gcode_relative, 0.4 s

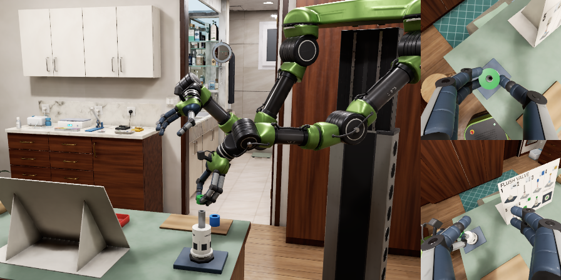R 644 -400 1201, 79 0 -61, -1 -100 0, 69, tips 0 -44 145, 12 42 146, -12 42 146. L 665 -252 1011, 48 -15 -86, -38 -93 -5, 24, tips 0 20 144, 12 -21 146, -12 -21 147. Base. Camera 1543 442 1399, -78 -59 -18, -60 80 1

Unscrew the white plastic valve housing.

T1 G91 G1 X0.5 Y3.3 Z-4.3 A0.3 B1.2 C-1.5 S69.8
T2 G91 G1 X-2.4 Y6.4 Z2.3 A-0.4 B-0.6 C-0.3 S9.0
